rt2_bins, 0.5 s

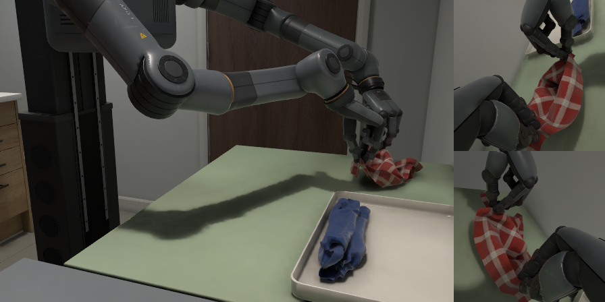R 579 127 74, 4 0 -100, 88 47 3, 0, tips 16 39 124, 24 50 125, 6 49 124, -14 43 56. L 609 273 71, 5 -3 -100, -64 77 -5, 0, tips 15 -39 124, 24 -51 125, 6 -50 125, -14 -43 57. Base. Camera 636 -839 333, -35 90 -26, 93 36 0

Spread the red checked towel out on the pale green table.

0 142 114 201 131 119 106 255 128 128 128 128 128 128 128 128 128 128 128 128 133 130 201 126 121 165 255 128 128 128 128 128 128 128 128 128 128 128 128 128 128 128
